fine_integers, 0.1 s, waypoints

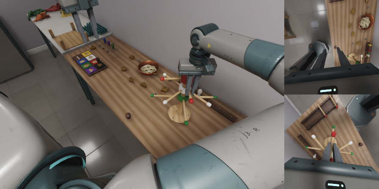R 602 -244 306, 0 0 -100, -46 89 0, 11. L 521 210 498, 0 0 -100, 95 -31 0, 44. Base. Camera 113 -325 803, 56 39 -74, 52 -85 -5
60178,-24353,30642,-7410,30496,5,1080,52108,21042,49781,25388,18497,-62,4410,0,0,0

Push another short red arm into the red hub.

60932,-23931,30642,-7364,30503,-1,0,52149,21078,49757,25380,18491,-70,4410,3,-3,-8
